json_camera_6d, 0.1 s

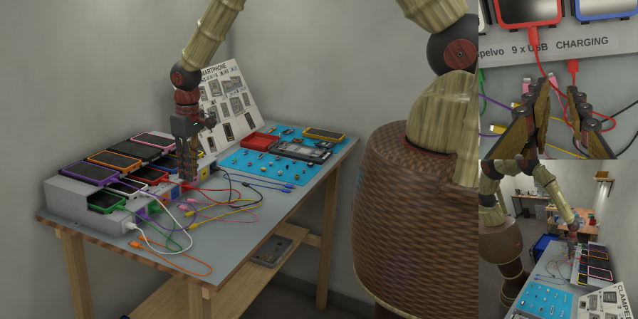R -140 34 1332, -1 91 42, 55 -34 76, 22. Base. Camera 662, 1 -91 -40
{"arm": {"position": [-0.140, 0.034, 1.332], "rotation": [-0.834, -0.237, 0.498, 0.552, -0.344, 0.760], "gripper": 0.022}, "base": [0.000, 0.000, 0.000]}

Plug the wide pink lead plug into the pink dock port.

{"arm": {"position": [-0.163, 0.062, 1.296], "rotation": [-0.819, -0.230, 0.525, 0.573, -0.331, 0.750], "gripper": 0.022}, "base": [0.000, 0.000, 0.000]}
